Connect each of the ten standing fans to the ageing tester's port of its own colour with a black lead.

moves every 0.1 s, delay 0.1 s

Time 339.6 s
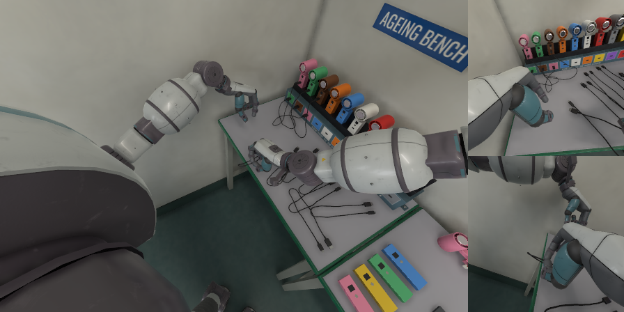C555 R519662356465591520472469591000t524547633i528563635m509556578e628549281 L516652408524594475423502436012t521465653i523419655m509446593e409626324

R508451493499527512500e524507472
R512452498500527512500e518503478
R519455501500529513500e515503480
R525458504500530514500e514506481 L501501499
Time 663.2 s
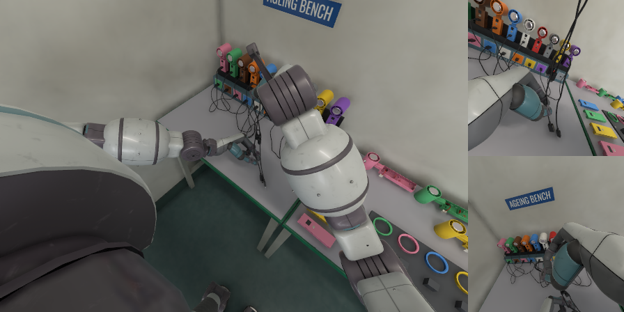C555 R519594375456571555578499563000t524545633i529560634m509556579e581632263 L521665360576553461455499411000t522452654i524432656m509446593e370590326

Lt500493499i501506499
Lt500494498i501504499
Lt500489496i501509497m500500498
Lt501483495i502514496m500501496
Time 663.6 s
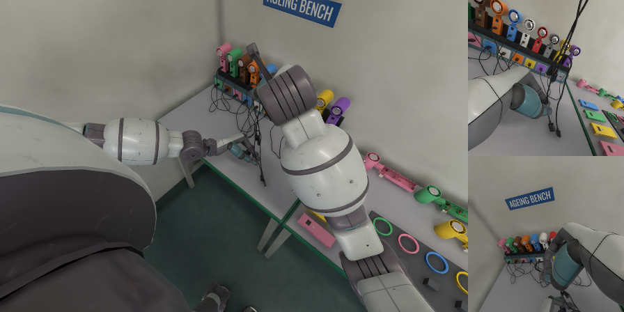C555 R519594375456571555578499563000t524545633i529560634m509556579e581632263 L521665360576553461455499411000t522453655i525435655m509446593e370590326

Lt501480494i502514495
Lm500500496
Lm500500496
Lm500500496
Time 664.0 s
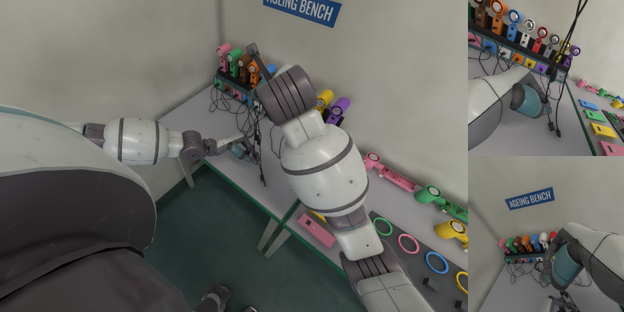C555 R519594375456571555578499563000t524545633i529560634m509556579e581632263 L521665360576553461455499411000t522450654i525434656m509446587e370590326

Lm500500496
Lm500500496
L500500501m500500496
L497498504m500500497
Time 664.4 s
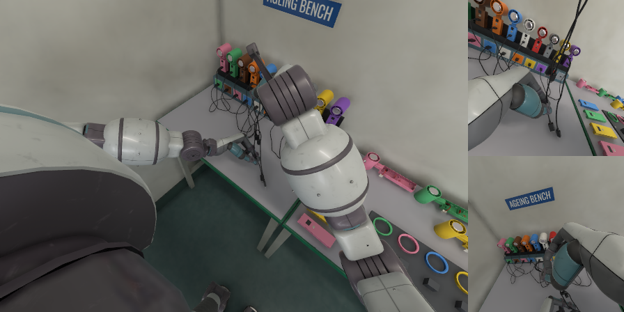C555 R519594375456571555578499563000t524545633i529560634m509556579e581632263 L521665360576553461455499411000t522450654i525434656m509446582e370589326

L492496509m500499497
L488493515
R500500499 L486493519m500498499
R500500496 L486492524m500499499
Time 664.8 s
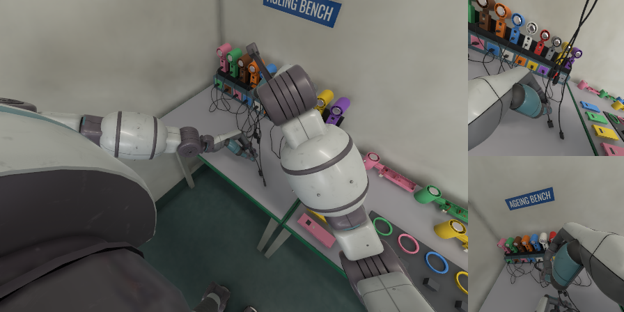C555 R520594375456571555578499563000t524545633i529560634m509556579e581632263 L517663365576553461455499411000t522450654i525434656m509445579e370581331

R500500492 L487492526e503472517
R499500488 L489492529e503479513
R499500484 L490493530
R498500483 L493493533
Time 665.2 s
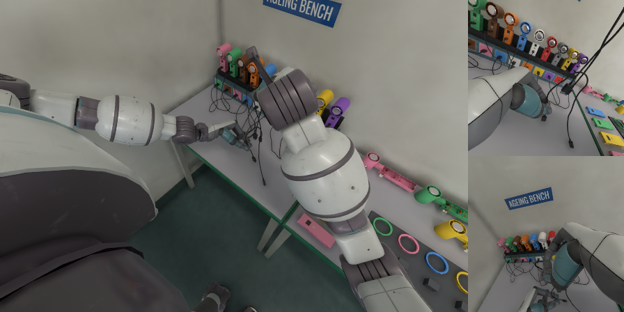C555 R519594371456571555578499563000t524545633i529560634m509556579e581633260 L512659377576553461455499411000t522450654i525434656m509445578e371571337

R499500485 L495494533
R499501488 L497497533
R500500492 L498497532
R500500496 L498498528
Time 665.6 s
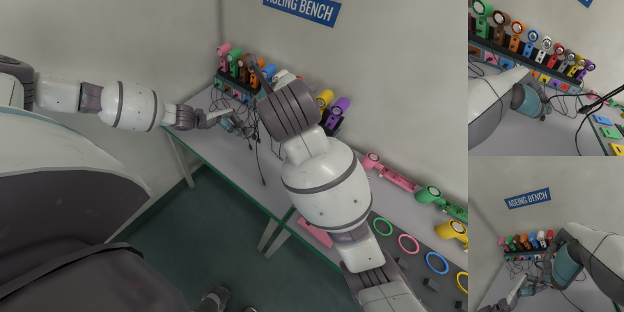C555 R519594365456571555578499563000t524545633i529560634m509556579e581635258 L510658390576553461455499411000t522450654i525434656m509445578e376566343

L498498524
R500500500 L498499517
L499499512
hold
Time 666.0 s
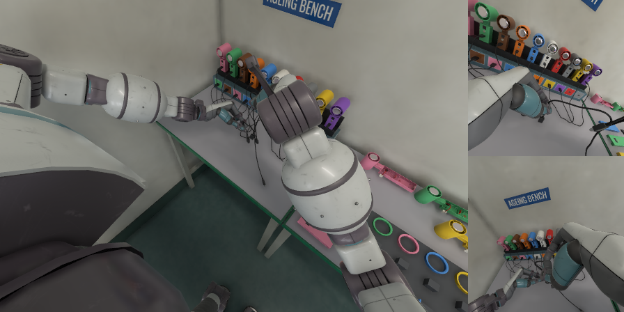C555 R519594365456571555578499563000t524545633i529560634m509556579e581635257 L509657398575553461455499411000t522450654i525434656m509445578e379564346

hold
L500500500
hold
hold
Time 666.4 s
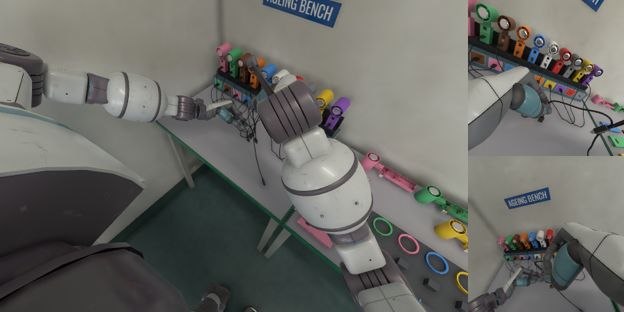C555 R519594365456571555578499563000t524545633i529560634m509556579e581635258 L509657398575553461455499411000t522450654i525434656m509445578e379564346

hold
hold
hold
hold
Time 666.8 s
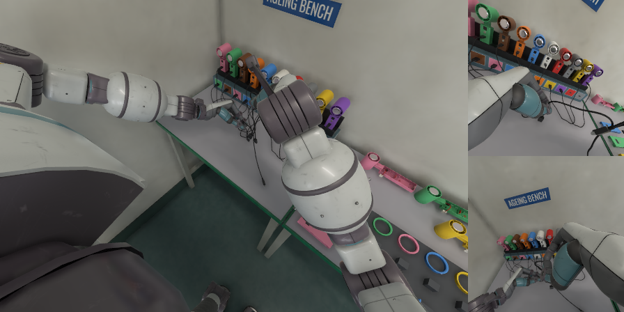C555 R519594365456571555578499563000t524545633i529560634m509556579e581635257 L509657398575553461455499411000t522450654i525434656m509445578e379564346

R495499500 L504503498
R490497501e495497507 L508505497
R484496501e491497511 L512509495
R481495501e488497512 L513510494
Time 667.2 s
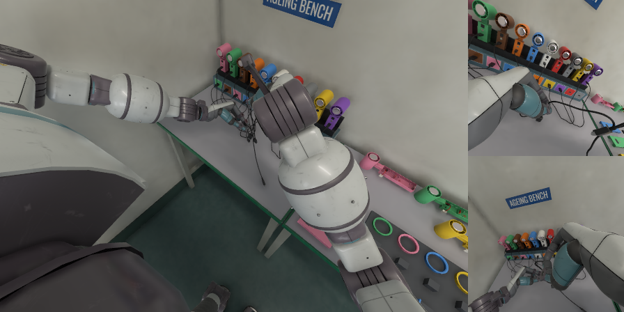C555 R515593365456571555578499563000t524545633i529560634m509556579e579634260 L512659397576553461455499411000t522450654i525434656m509445578e381566347

R480496501e486498511 L513512493
R483494501e488497510 L512509494
R488496501e491497507 L509507496
R492499500e494499505 L506506497
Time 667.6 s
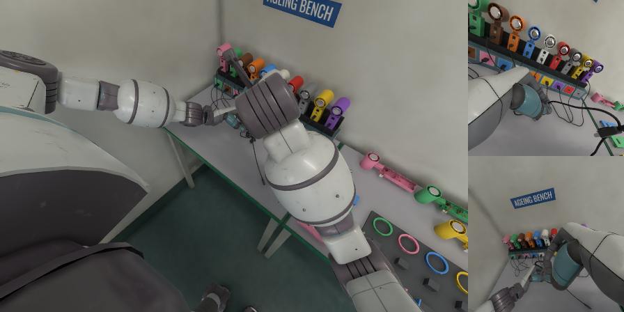C555 R509591366456571555578499563000t524545633i529560634m509556579e575634263 L517663395575553461455499411000t522450654i525434656m509445578e383570347

R495499500e497499503
hold
L500500500
hold
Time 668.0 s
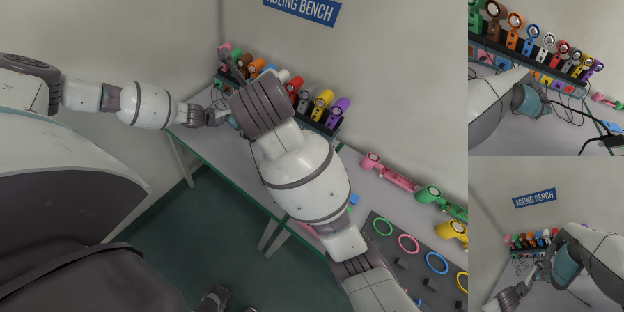C555 R507591366456571555578499563000t524545633i529560634m509556579e574633265 L518664394576553461455499411000t522450654i525434656m509445578e384572348

hold
hold
hold
hold
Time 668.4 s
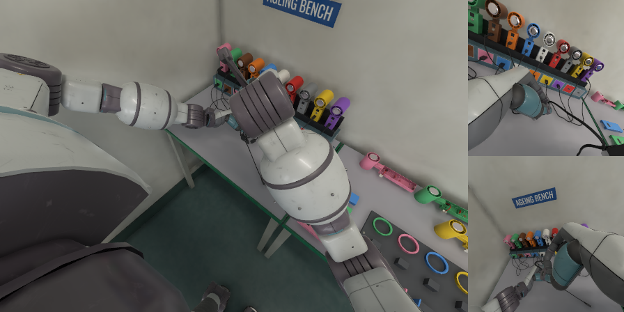C555 R507591366456571555578499563000t524545633i529560634m509556579e574633264 L518664394575553461455499411000t522450654i525434656m509445578e384572347

hold
hold
hold
hold
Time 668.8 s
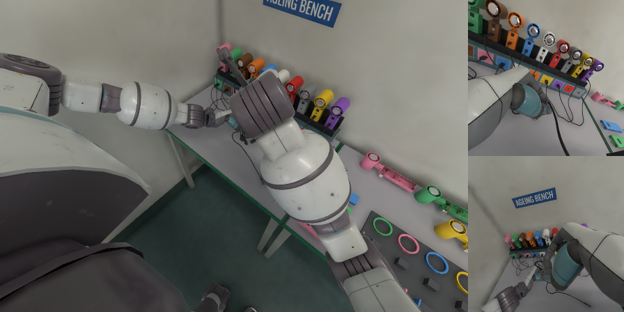C555 R507591366456571555578499563000t524545633i529560634m509556579e574633264 L518664394575553461455499411000t522450654i525434656m509445578e384572347

hold
hold
hold
hold
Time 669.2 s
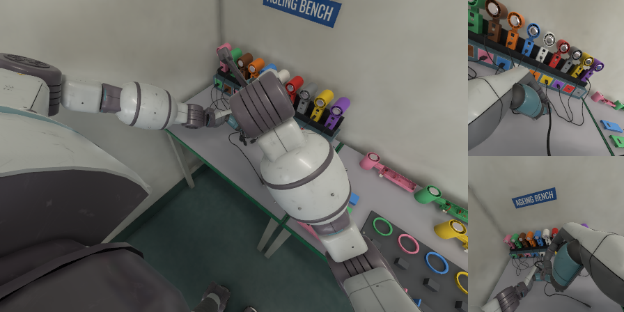C555 R507591366456571555578499563000t524545633i529560634m509556579e574633264 L518664394575553461455499411000t522450654i525434656m509445578e384572347

hold
hold
hold
hold
